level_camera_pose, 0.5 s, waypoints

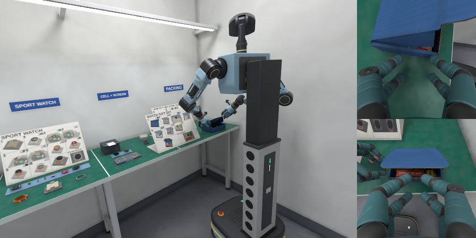R 392 350 1465, -43 69 58, 80 0 59, 14, tips 19 -15 131, 19 15 131, -19 15 131, -19 -15 132. L 222 450 1468, 39 84 38, 70 -1 -71, 44, tips 19 30 131, 19 -30 131, -19 -30 131, -19 30 131. Base. Camera 506, -2 23 97, 100 8 0
R598587616457569558580500559014t500500500i500500500m500500500r500500500 L555612617539584538570499429044t500500500i500500500m500500500r500500500 B500500500

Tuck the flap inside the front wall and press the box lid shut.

R584581631459572556581500559014t500501500i500501500m500500499 L558615621548573549572501430043m500501501 B500501500
